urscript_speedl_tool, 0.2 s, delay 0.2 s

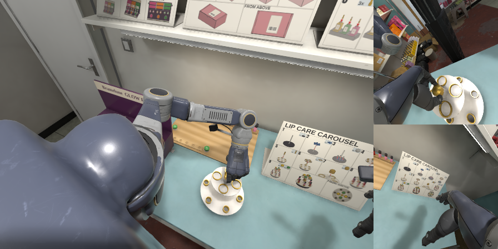R 418 412 111, 0 100 0, 77 0 63, 96, tips 15 -12 123, 21 106 124, 4 106 125, -13 107 122, -28 104 102. L 162 591 294, -1 100 0, 19 0 98, 13, tips 14 -27 124, 15 -66 126, 7 -45 63, -10 -42 56, -22 -42 51. Base. Head 51 46. Camera 788, 0 72 70, 100 0 0

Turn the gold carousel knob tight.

speedl(in_tool([-0.002, -0.002, 0.000, 0.00, 0.00, 0.00]), a=5) # right
rq_move(0) # right
set_thumb([0.000, 0.000, 0.000]) # right
set_index([0.000, 0.000, 0.000]) # right
set_middle([0.000, 0.000, 0.000]) # right
set_ring([0.000, 0.000, 0.000]) # right
set_little([0.000, 0.000, 0.000]) # right
speedl(in_tool([-0.002, 0.001, 0.003, 0.00, 0.00, 1.77]), a=5) # left
rq_move(255) # left
set_thumb([0.000, 0.000, 0.000]) # left
set_index([0.000, 0.000, 0.000]) # left
set_middle([0.000, 0.000, 0.000]) # left
set_ring([0.000, 0.000, 0.000]) # left
set_little([0.000, 0.000, 0.000]) # left
set_base([0.000, 0.000, 0.00])
set_head([0.00, 0.00])
